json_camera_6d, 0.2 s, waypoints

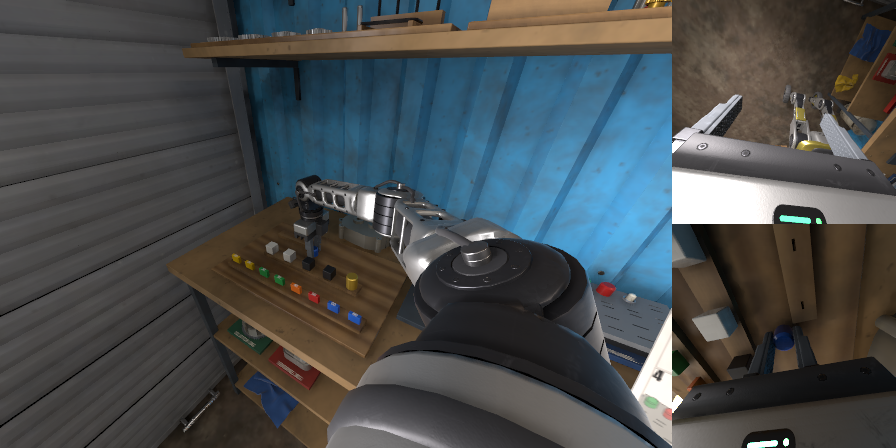R -68 82 771, 1 85 53, 52 -45 73, 26. L -413 228 -77, 0 85 53, 53 -45 72, 110. Base. Head -58 32. Camera 507, 0 -85 -53
{"right": {"position": [-0.068, 0.082, 0.771], "rotation": [-0.855, -0.270, 0.442, 0.518, -0.454, 0.725], "gripper": 0.026}, "left": {"position": [-0.413, 0.228, -0.077], "rotation": [-0.849, -0.281, 0.449, 0.529, -0.450, 0.719], "gripper": 0.110}, "base": [0.000, 0.000, 0.000], "head": [-1.013, 0.559]}

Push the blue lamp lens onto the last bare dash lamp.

{"right": {"position": [0.018, 0.049, 0.744], "rotation": [-0.853, -0.273, 0.445, 0.522, -0.453, 0.723], "gripper": 0.000}, "left": {"position": [-0.413, 0.228, -0.077], "rotation": [-0.848, -0.281, 0.449, 0.529, -0.450, 0.719], "gripper": 0.110}, "base": [0.000, 0.000, 0.000], "head": [-1.011, 0.559]}
